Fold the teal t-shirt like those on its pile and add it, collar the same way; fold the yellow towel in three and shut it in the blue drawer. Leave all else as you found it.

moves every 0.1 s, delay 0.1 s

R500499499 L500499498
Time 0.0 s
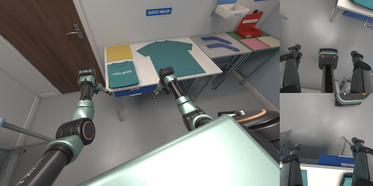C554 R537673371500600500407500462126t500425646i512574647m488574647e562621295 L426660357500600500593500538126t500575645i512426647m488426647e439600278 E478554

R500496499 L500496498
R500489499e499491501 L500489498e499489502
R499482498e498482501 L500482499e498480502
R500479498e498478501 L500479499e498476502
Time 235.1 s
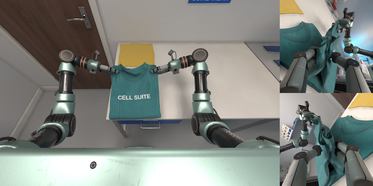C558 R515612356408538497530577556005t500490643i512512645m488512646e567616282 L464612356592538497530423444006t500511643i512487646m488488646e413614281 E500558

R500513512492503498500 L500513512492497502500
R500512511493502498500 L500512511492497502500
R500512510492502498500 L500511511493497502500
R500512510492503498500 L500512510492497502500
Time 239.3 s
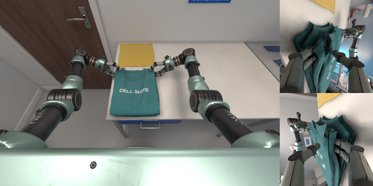C558 R518632375411545491545589505032t500475646i512524647m488524647e563598301 L460632375589545491545411496032t500525646i512476647m488476646e421596302 E500558

R511499498 L490498498
R511499499i500501500 L490498498
R510498499 L490498498
R510497498 L490497498
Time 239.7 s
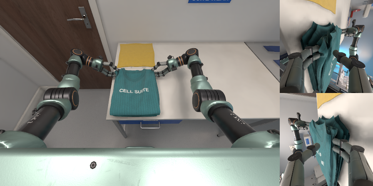C558 R523632375411545491545589505033t500475646i512525647m488524647e567597302 L455632375589545491545411496033t500526646i512475647m488476646e418594303 E500558

R510497498 L490496498
R510496498 L491496498
R508494498 L492494497
R507492497 L493492496
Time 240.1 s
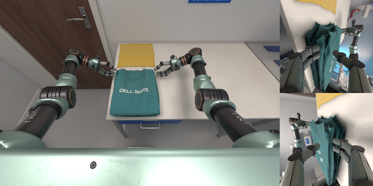C558 R527631375411545491545589505033t500475646i512525647m488524647e569596301 L451631375589545491545411496033t500526646i512475647m488476646e416593303 E500558

R508489496 L492490495
R508487495 L492487495
R508485495 L493484494
R507485495 L495484494
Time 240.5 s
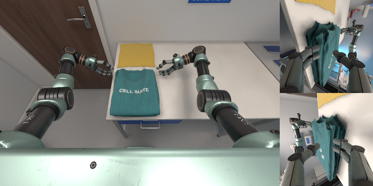C558 R531627374411545491545589505033t500475646i512525647m488524647e571598300 L447627374589545491545411496033t500526646i512475647m488476646e413594301 E500558

R504490496 L497490496
L499496498
hold
hold
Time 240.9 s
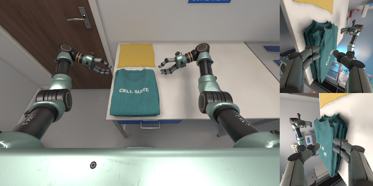C558 R532624373411545491545589505033t500475646i512525647m488524647e572598300 L446623373589545491545411496033t500526646i512475647m488476646e412595300 E500558

hold
R500498498
R501498498501499500500t500499500m500501500 L500498498501500500500t500501500i500499500m500498500
R501498497503498500500 L499498499502500501500
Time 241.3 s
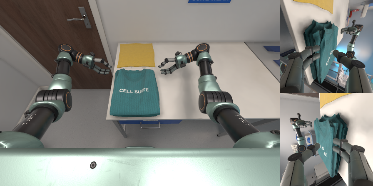C558 R532623373411545491545589505033t500474646i512525647m488525647e572598300 L446623373589545491545411495034t500526646i512475647m488475646e412595300 E500558

R502497496506498500500 L498497499502500501500t500502500i500498500m500498500
R502497494507498501500 L498497498503500501500t500502500i500498500
R502497494507498501500 L498497498503500502500t500503500i500497500m500498500
R503497494508497501500 L498497498504500502500i500498500
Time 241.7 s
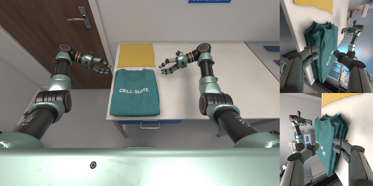C558 R533623372411545492544589515034t500474646i512525647m488525647e573600297 L445623373588547493547412492038t500528646i512473647m488473646e412596299 E500558

R503496494509496501500 L498496499504500502500t500502500i500498500m500497500
R503497493510496501500 L497496499504500502500
R503497493510497501500t500499500i500501500m500501500 L497496499504500502500t500502500i500498500m500498500
R504496493511496501500 L497496499505499502500
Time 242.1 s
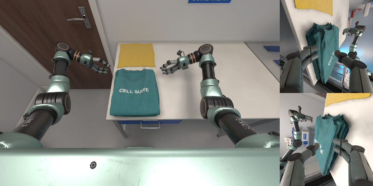C558 R534622370411545494542586530035t500474646i512525647m488525647e575603294 L444622373586550496550414487042t500530646i512471647m488471646e411597298 E500558

R504496492512496501500 L496496499505499503500t500503500i500497500m500498500
R504496492513496501500 L496496499505500503500t500502500i500498500
R504497492513495501500i500501500 L496496499506500503500t500502500i500497500m500497500
R504497492513495501500 L496496499506500503500i500498500
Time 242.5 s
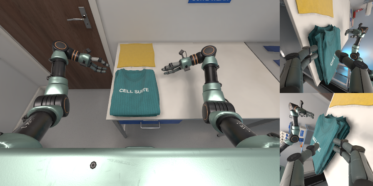C558 R536620367411545497539580546036t500473646i512526647m488526647e577606291 L442621374584554500553417481047t500533646i512469647m488469646e409598296 E500558

R504497491513495501500 L495496499506500503500t500502500i500498500m500497500
R503497490514495501500 L495495499506500503500m500498500
R504497490515495502500t500499500m500501500 L495495499506499503500t500503500i500498500m500498500
R504497490515495502500 L495496500506499503500i500498500
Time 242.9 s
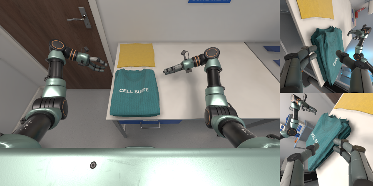C558 R537620364411545499534569564036t500473646i512527647m488526647e579608287 L440619374582558505557422474050t500534646i512467647m488466646e408600294 E500558

R504497490515494501500 L495496500506500503500t500503500i500497500m500498500
R504498489516494501500 L495496500507500504500
R504498490516494502500i500501500 L494496500507500504500t500502500i500497500m500497500
R503498489517494502500 L494496499507500504500i500498500
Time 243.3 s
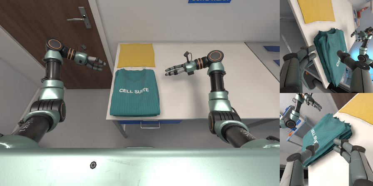C558 R539619359409542502525550583038t500472646i512527647m488527647e584611281 L437618375578561512561429466056t500537646i512464647m488465646e405601291 E500558

R503498489517494501500 L494496499507500503500t500502500i500498500m500497500
R503498488517494501500 L494497500508499503500t500502500i500498500
R502499488517494502500t500499500m500501500 L493497500508501504500t500503500i500497500m500497500
R502499488517494502500 L493498500507504506500
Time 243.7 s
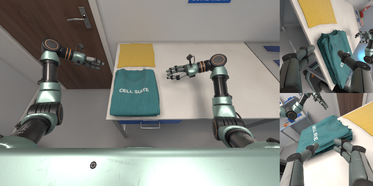C558 R540618355408540505516527595038t500472646i512527647m488527647e587613275 L434617375575564519565437458060t500539646i512462647m488462646e403603289 E500558

R502499489517494501500 L494497501507507508500t500503500i500497500m500497500
R502499489517494500500 L494497502507509509500
R501499488517493499500i500501500 L494497501507511509500t500503500i500497500m500497500
R501499488517493498500 L493497501508511509500i500497500
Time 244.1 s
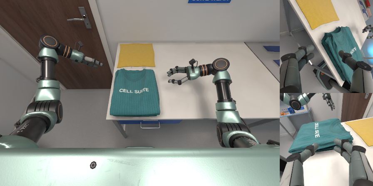C558 R541618351408539506509505600039t500471646i512527647m488528647e590614271 L432617376569570517566448446065t500542646i512460647m488459646e403601290 E500558

R501500488518494497500 L493497501508511510500t500504500i500496500m500496500
R501500487518494497500 L493497501507510510500t500503500
R501500487517493497500t500499500m500501500 L494497501507510509500t500504500i500497500m500496500
R501501488517493497500 L493497501508511509500
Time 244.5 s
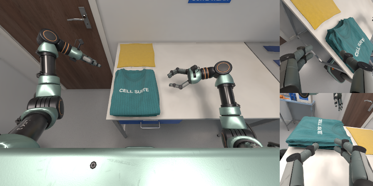C558 R541619345409541508497475597040t500471646i512528647m488528647e594615264 L428616377561578515561466428073t500546646i512456647m488455646e405598294 E500558

R500501488517494497500 L493497501507510509500t500503500i500497500m500497500
R500501487517494497500 L493497501507510509500
R501501488517494497500i500501500 L493497501507510509500t500503500i500496500m500497500
R501502488516494497500 L493498501507510509500
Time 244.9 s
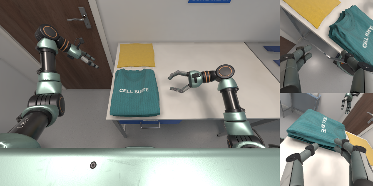C558 R541620341411543510487452587041t500470646i512528647m488529647e597615258 L425615378552584515553482417079t500549646i512453647m488453646e406596296 E500558

R501503488516494497500 L493498502507510509500t500503500i500497500m500497500
R500503488516494498500 L494498501507509509500i500498500
R500502488516494498500t500499500m500501500 L494498501507509508500t500503500i500497500m500497500
R501502488516495497500 L494498501507509508500m500497500
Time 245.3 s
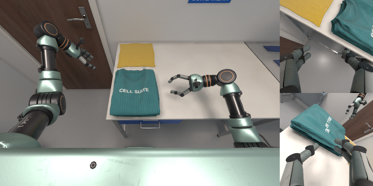C558 R541621336411544513478435573041t500470646i512529647m488529647e600614253 L422615379544588517543496410084t500551646i512450647m488450646e407596297 E500558

R501503489515495497500 L493498501506509508500t500503500i500496500m500496500
R500503489514495498500 L494498501506508508500
R500503489513495498500i500501500 L494498502506508507500t500504500i500497500m500497500
R501503489513495497500 L494499501506508507500t500503500i500498500
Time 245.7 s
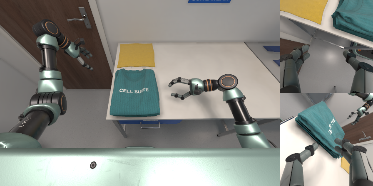C558 R542623332412545516471422555043t500469646i512529647m488529647e605612246 L419615380536591520530509405090t500554646i512447647m488447646e407596297 E500558

R501503490513495497500 L494499501505508507500t500503500i500497500m500497500
R500503490512496498500 L494499500505507506500t500502500
R500503490512496498500t500499500m500501500 L494498501505507506500t500503500i500497500m500496500
R500503491511496498500 L494499500505506506500
